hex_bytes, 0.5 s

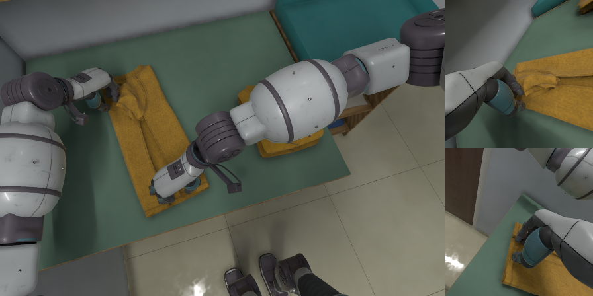R -103 692 154, -3 100 -2, -95 -3 -32, 29, tips 21 33 153, 30 82 155, 5 83 155. L -333 688 431, -4 99 10, -40 7 -91, 18, tips 22 -41 153, 30 -77 155, 5 -81 156. Base. Camera 721, 2 93 38, 100 -2 0

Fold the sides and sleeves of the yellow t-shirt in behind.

80381F7848187E990BAE480181F8048057E78047FE80D8078037FA7977FA7F97ABBFC7F78437FD7F67C17FD7FE8097E7800800800
